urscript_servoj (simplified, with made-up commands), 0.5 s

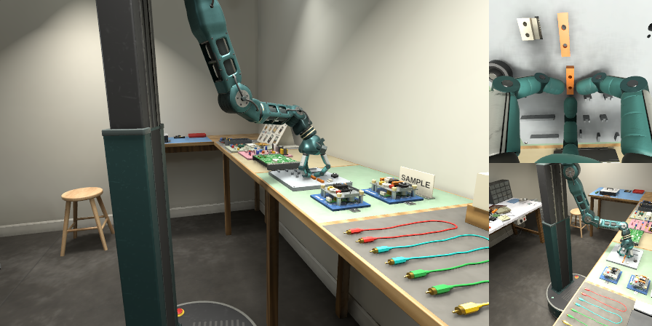R joints -30 14 70 -35 -62 -117, 466 161 2, 0 0 -100, -93 37 0, 18, tips 0 -18 137, 15 9 136, -15 9 136. Torso joints 819. Base. Camera 154 -867 277, 5 98 -20, 100 -6 -2
servoj([-0.5297, 0.2385, 1.2232, -0.6156, -1.0755, -2.0442])
rq_move(223)
set_thumb([0.000, -0.018, 0.137])
set_index([0.015, 0.009, 0.136])
set_middle([-0.015, 0.009, 0.136])
set_torso([0.819])
set_base([0.000, 0.000, 0.0000])

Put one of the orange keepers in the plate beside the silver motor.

servoj([-0.5298, 0.2377, 1.2249, -0.6156, -1.0759, -2.0446])
rq_move(248)
set_thumb([0.000, -0.009, 0.137])
set_index([0.008, 0.004, 0.137])
set_middle([-0.008, 0.004, 0.137])
set_base([0.000, 0.000, -0.0003])
